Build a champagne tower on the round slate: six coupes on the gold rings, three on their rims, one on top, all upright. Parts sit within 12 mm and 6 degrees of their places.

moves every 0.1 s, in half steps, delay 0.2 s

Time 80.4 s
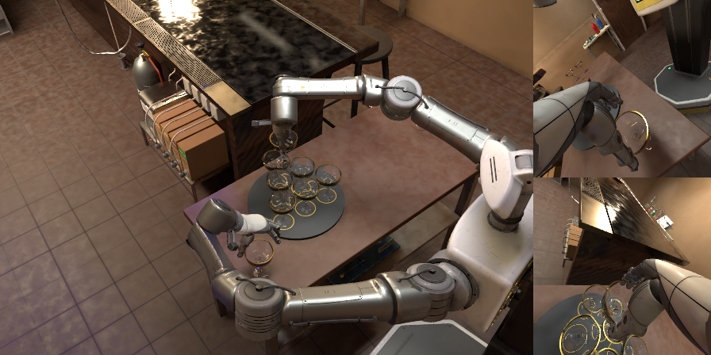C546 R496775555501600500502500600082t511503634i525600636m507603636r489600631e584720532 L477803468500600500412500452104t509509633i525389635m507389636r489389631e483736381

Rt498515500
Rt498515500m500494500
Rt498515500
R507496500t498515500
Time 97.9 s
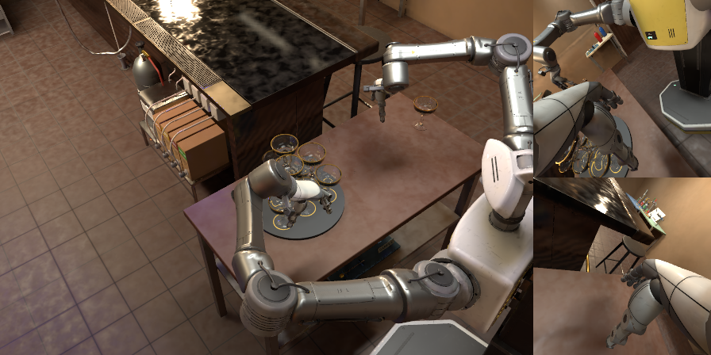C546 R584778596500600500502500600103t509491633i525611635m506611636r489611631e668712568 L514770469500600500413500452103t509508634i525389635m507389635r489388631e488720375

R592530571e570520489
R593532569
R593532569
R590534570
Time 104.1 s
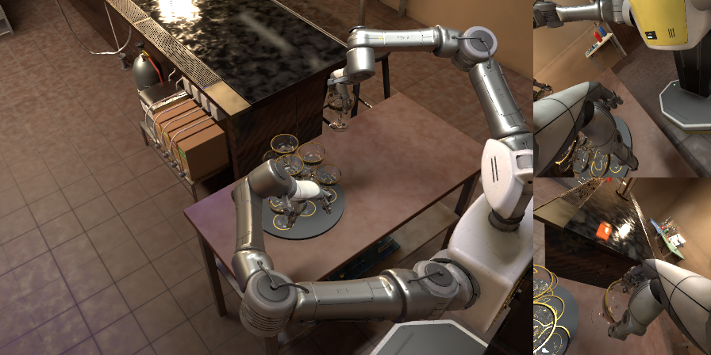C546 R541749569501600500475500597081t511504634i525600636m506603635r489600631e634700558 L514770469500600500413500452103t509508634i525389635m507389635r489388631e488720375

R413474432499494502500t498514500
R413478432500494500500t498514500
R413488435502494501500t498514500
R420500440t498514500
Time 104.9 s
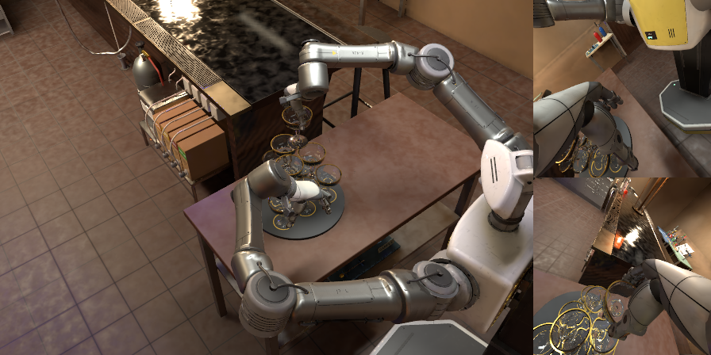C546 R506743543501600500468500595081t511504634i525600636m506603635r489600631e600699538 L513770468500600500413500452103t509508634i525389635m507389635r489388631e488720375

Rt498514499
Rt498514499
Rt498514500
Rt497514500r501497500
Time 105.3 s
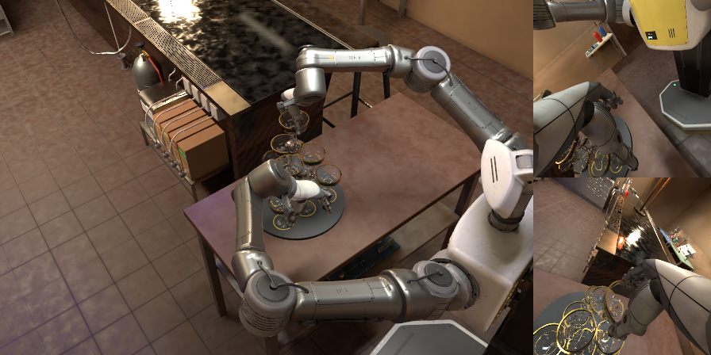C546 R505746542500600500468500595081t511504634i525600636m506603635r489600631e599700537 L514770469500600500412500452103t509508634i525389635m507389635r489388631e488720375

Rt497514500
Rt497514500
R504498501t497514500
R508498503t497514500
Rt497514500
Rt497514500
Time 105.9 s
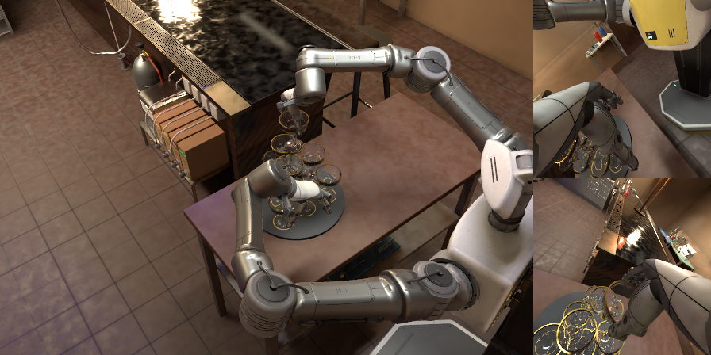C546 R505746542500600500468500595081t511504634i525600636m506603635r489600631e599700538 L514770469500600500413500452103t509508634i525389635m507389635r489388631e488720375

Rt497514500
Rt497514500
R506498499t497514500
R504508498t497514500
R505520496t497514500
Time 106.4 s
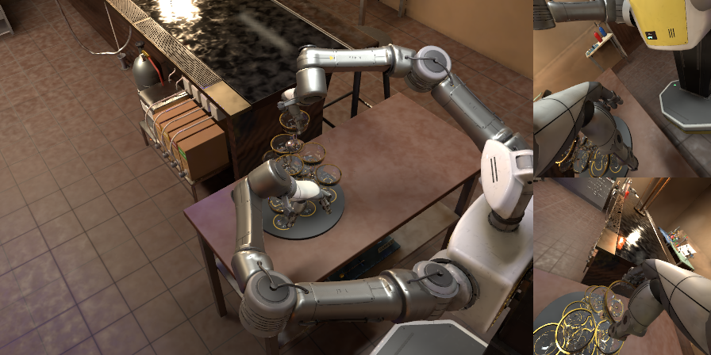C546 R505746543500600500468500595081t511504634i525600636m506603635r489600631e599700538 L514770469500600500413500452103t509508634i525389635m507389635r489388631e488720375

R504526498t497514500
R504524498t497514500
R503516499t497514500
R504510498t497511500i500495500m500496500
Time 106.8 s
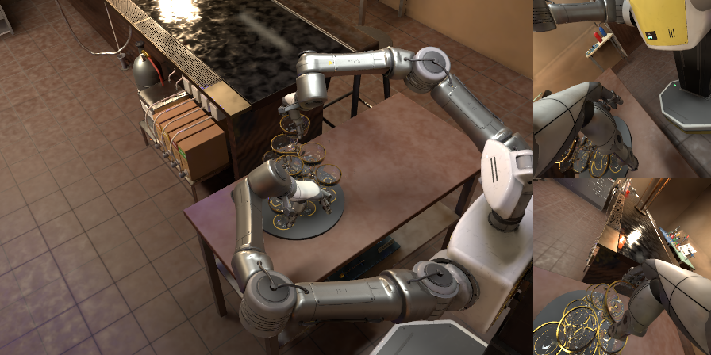C546 R505750542500600500468500595081t511504634i525600636m506603635r489600631e599701539 L514770469500600500413500452103t509508634i525389635m507389635r489388631e488720375

Rt499504500i500498500m500498500r500499500
R504498501t500499500i500501500m500501500r500501500
hold
Ri500501500m500501500r500501500
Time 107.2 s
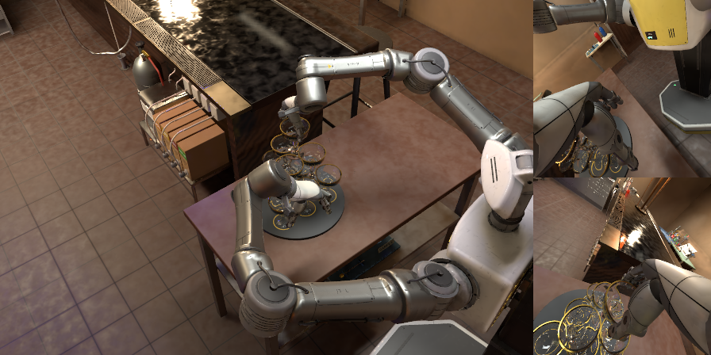C546 R505753542500600500468500595082t511503634i525600636m506603635r489600631e599703540 L514770469500600500413500452103t509508634i525389635m507389635r489388631e488720375

Rt500499500i500501500m500501500r500501500
Rt500498500i500503500m500503500r500503500
Rt499492500i499506500m500506500r500507500
Rt498489499i499506500m500507500r500509500
Rt499492500r500507500
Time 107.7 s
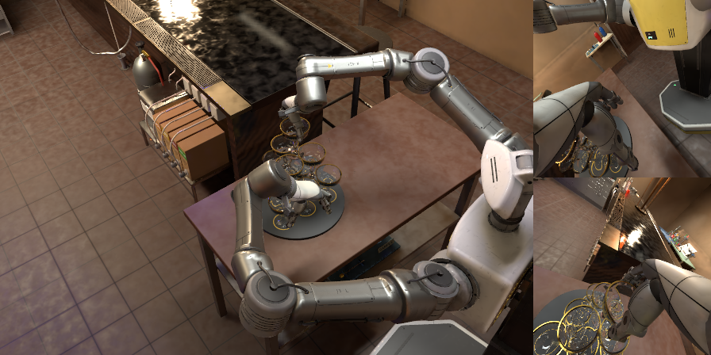C546 R505752542500600500468500595087t511501633i525602636m507605635r489602631e599702540 L514770469500600500413500452103t509508634i525389635m507389635r489388631e488720375

Ri500504500
hold
Rm500499500
R503496499
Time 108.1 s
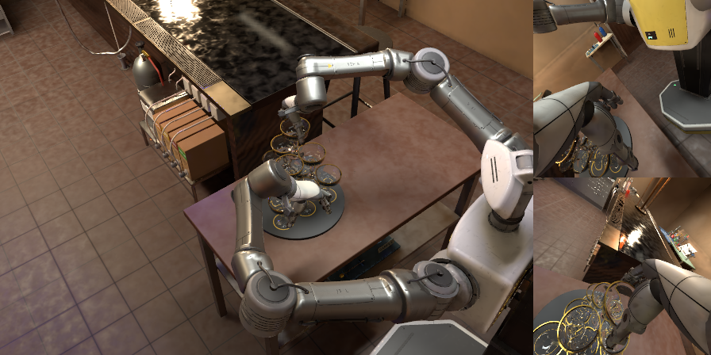C546 R505752542500600500468500595104t509490633i525609636m507612635r489611631e599702540 L514770469500600500413500452103t509508634i525389635m507389635r489388631e488720375

R503488499
R506476499
R512466503
R521460512
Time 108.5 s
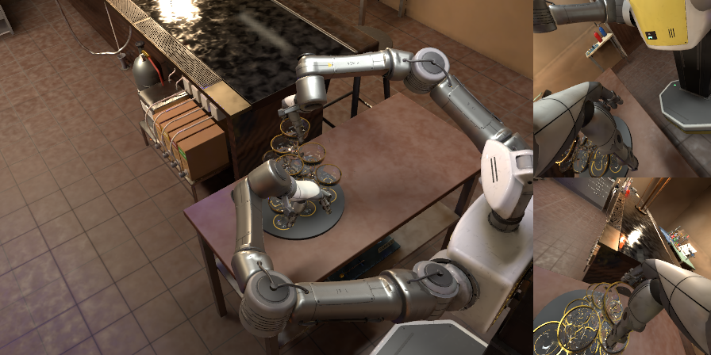C546 R505751542500600500467500595104t509491633i525611635m507611635r489611631e599702539 L514770469500600500413500452103t509508634i525389635m507389635r489388631e488720375

R543464529
R567472544
R584480558
R590486563
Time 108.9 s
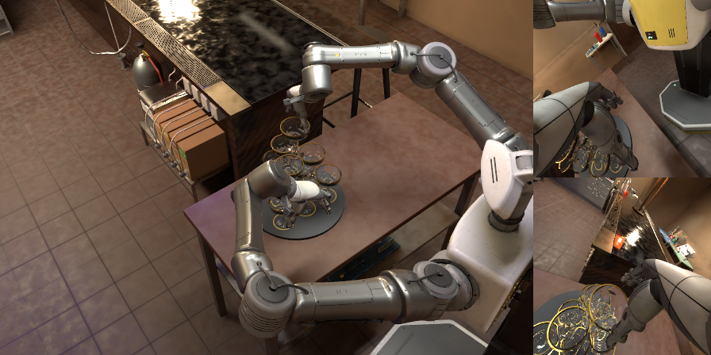C546 R511744546500600500468500595104t509491633i525611635m507611635r489611631e603699541 L514770468500600500413500452103t509508634i525389635m507389635r489388631e488720375

R592490561
R590492560
R589494562
R589494562
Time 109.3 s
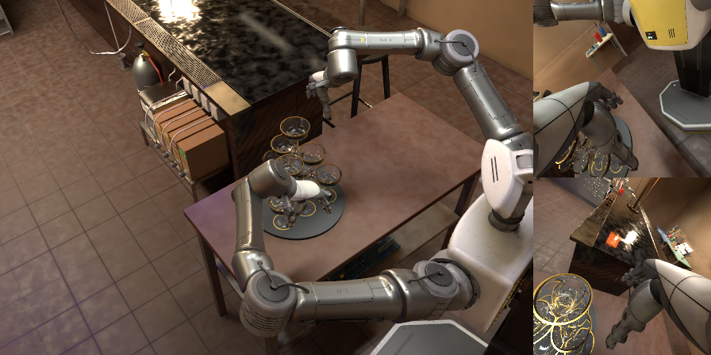C546 R528742558499600500467499595104t509491633i525611635m507611635r489611631e621697551 L514770469500600500413500452103t509508634i525389635m507389635r489388631e488720375

R589494562e583504527
R585496557
R568498545
R548498532
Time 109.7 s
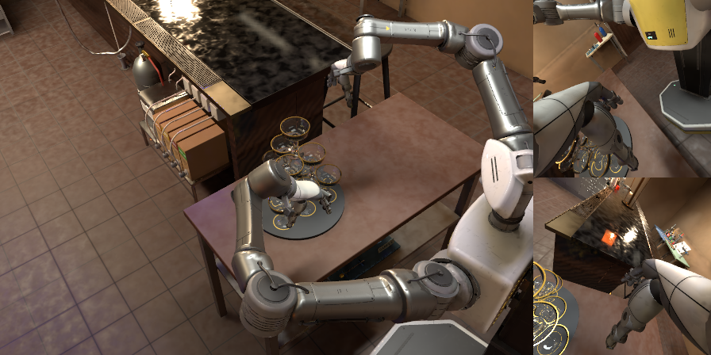C546 R546741571500600500467500595104t509491633i525611635m507611635r489611631e639698559 L514770469500600500413500452103t509508634i525389635m507389635r489388631e488720375

R525498517
hold
hold
hold
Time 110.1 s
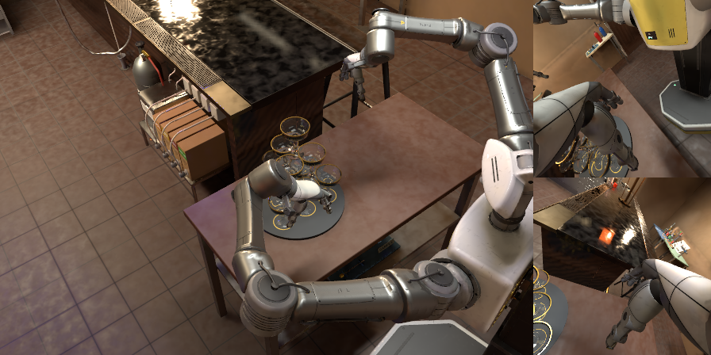C546 R554741577500600500467500595104t509491633i525611635m507611635r489611631e650699561 L514770469500600500413500452103t509508634i525389635m507389635r489388631e488720375

hold
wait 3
R499498497
hold
hold
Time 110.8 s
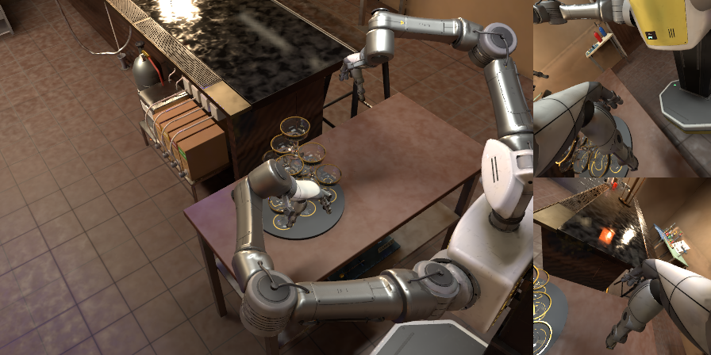C546 R554741577500600500468500595104t509491633i525611635m507611635r489611631e650699561 L514770469500600500413500452103t509508634i525389635m507389635r489388631e488720375

hold
hold
hold
hold
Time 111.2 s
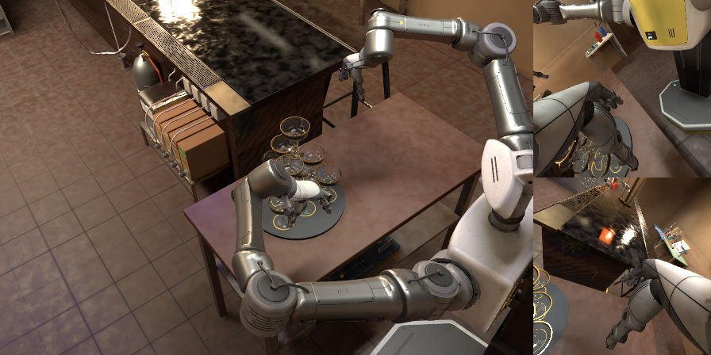C546 R554741577500600500468500595104t509491633i525611635m507611635r489611631e649699561 L514770469500600500413500452103t509508634i525389635m507389635r489388631e488720375

hold
hold
hold
hold
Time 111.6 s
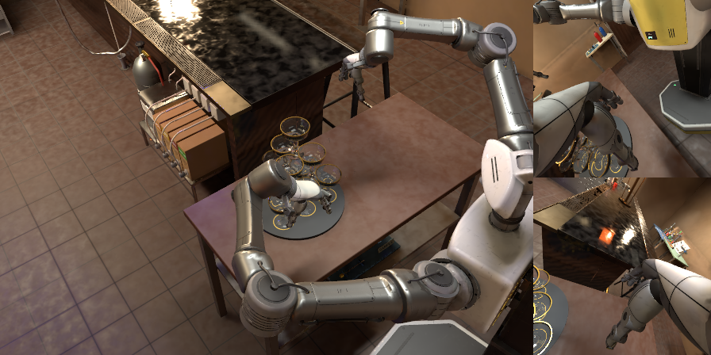C546 R554741577500600500468500595104t509491633i525611635m507611635r489611631e649699561 L514770469500600500413500452103t509508634i525389635m507389635r489388631e488720375

hold
hold
hold
hold
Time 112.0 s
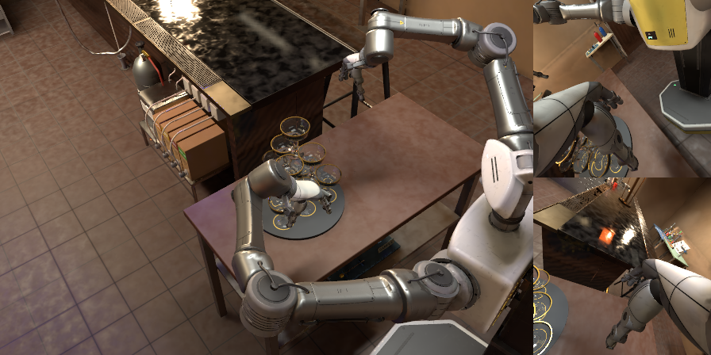C546 R554741577500600500468500595104t509491633i525611635m507611635r489611631e649699561 L514770469500600500413500452103t509508634i525389635m507389635r489388631e488720375

done
